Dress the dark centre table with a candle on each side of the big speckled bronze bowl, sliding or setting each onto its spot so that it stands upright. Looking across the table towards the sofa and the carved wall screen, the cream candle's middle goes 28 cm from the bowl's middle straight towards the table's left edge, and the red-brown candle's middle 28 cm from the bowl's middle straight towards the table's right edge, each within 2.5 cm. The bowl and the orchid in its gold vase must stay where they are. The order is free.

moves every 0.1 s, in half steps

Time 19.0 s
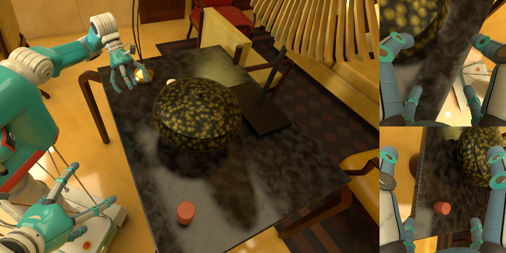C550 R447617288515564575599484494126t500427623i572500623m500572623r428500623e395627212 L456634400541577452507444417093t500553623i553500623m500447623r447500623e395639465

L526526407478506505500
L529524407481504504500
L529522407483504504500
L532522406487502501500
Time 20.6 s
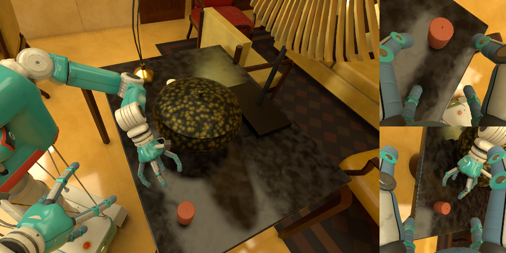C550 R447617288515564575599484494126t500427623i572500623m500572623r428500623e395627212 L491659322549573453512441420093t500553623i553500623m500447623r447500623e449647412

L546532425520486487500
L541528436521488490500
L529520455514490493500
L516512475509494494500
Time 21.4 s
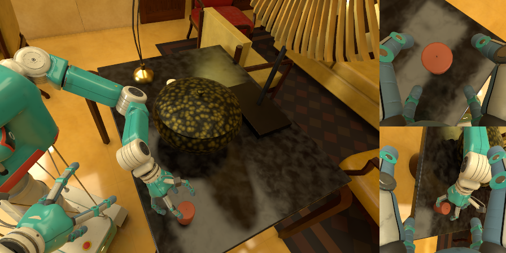C550 R447617288515564575599484494126t500427623i572500623m500572623r428500623e395627212 L502666307559575470515453413093t500553623i553500623m500447623r447500623e453645391

L499500502
L508510503
L517524504500498500500
L524542499498498499500
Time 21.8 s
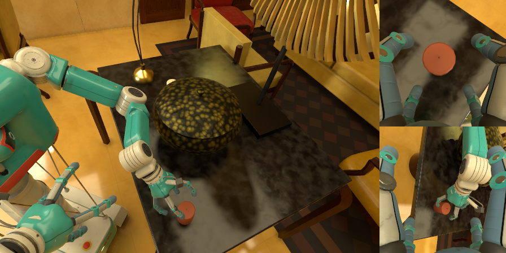C550 R447617288515564575599484494126t500427623i572500623m500572623r428500623e395627212 L504669308559575471516453413093t500553623i553500623m500447623r447500623e453646391

L528554494
L524556492499500497500
L520548491t500497500i495500500m500505500r505500500
L512534493m500506500
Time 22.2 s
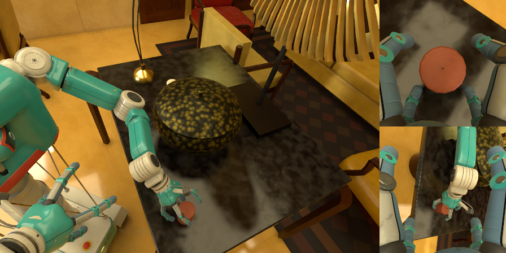C550 R447617288515564575599484494126t500427623i572500623m500572623r428500623e395627212 L509681306560574470516453413092t500552623i553500623m500447623r447500623e451649389

L508518495t500497500i494500500r505500500
L503508499t500497500i495500500m500505500r505500500
Lr504500500
Lt500498500
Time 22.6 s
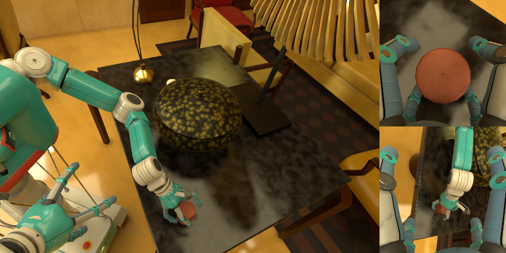C550 R447617288515564575599484494126t500427623i572500623m500572623r428500623e395627212 L511684306561574470515452413081t500548623i546500623m500454623r454500623e450650388

Lt500494500i494500500m500506500r506500500
Lt500489500i488500500m500512500r512500500
Lt500488500i488500500m500512500r512500500
Lt500488500i490500500m500499500r499500500
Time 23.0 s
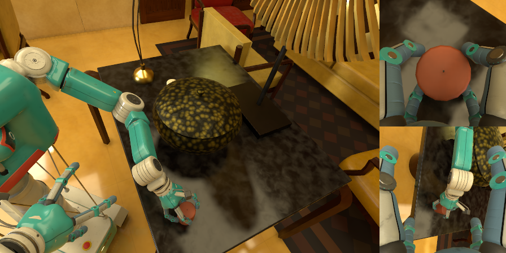C550 R447617288515564575599484494126t500427623i572500623m500572623r428500623e395627212 L511685306561574470516452413067t500538623i537500623m500458624r458500624e450650388

Lt500500499i498500499m500505499r505500499
Lt500498499i493500498m500513498r512500498
Lt500494498i487500496m500521496r521500496
Lt500492498r519500496
Lm500518496
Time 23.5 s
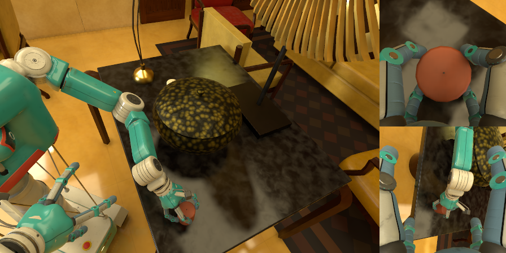C550 R447617288515564575599484494126t500427623i572500623m500572623r428500623e395627212 L511684306561574470516452413064t500536622i534500622m500459623r459500623e450650388

hold
L498494499t500496499m500518496
L497486501m499518496r518499496
L499474502i489499498m499518496r519499496
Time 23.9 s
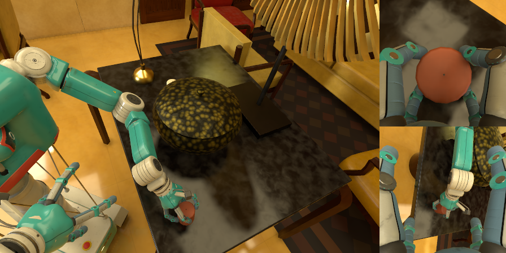C550 R447617288515564575599484494126t500427623i572500623m500572623r428500623e395627212 L510684306560574470516453413062t500535622i534500622m500459623r459500623e450650388

L499462502i490499498m499518496r519499496
L500460500i490499498m499518496r518499496
L499472502i490499498m499518496r518499496
Li490499498m499518496r519499496
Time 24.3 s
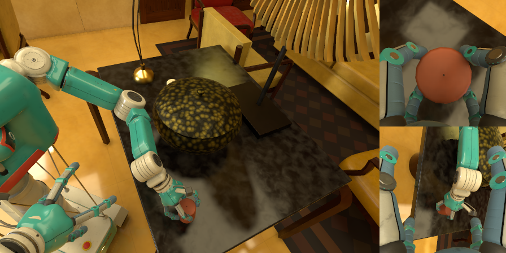C550 R447617288515564575599484494126t500427623i572500623m500572623r428500623e395627212 L511677306561574470516452413063t500535622i534500622m500459623r459500623e452647388

Li490499498m499518496r519499496
Li490499498m498518496r519499496
Li490498498m498518496r519498496
Li490498498m498518496r519498496
L498496499i490498498m498518496r519498496
L497494498i490498498m498518496r519498496
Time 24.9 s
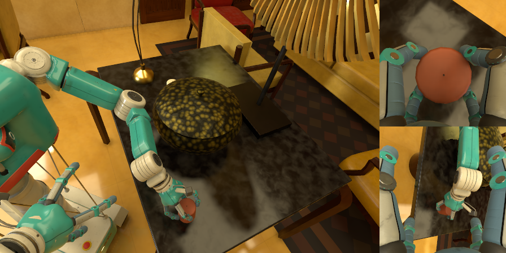C550 R447617288515564575599484494126t500427623i572500623m500572623r428500623e395627212 L511677306561574470516452413063t500535622i533500622m500459623r459500623e452647388

Li490498498m498518496r519498496
Li490498498m498518496r519498496
Li490498498m497518496r519498496
Li490498498m497518496r519498496
L507498504500498500500i490498498m497518496r519498496
